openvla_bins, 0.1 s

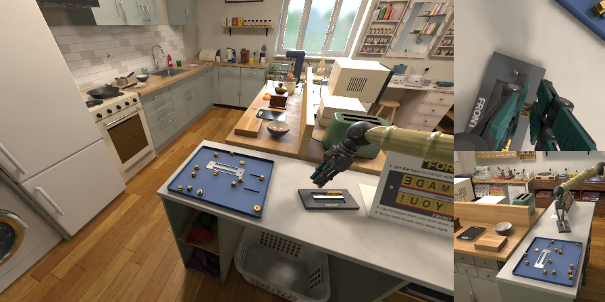R 384 118 732, -36 77 53, -4 -58 81, 13. Base. Camera 1506, 0 -81 -59

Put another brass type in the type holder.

132 131 128 129 130 129 20 128 128 128
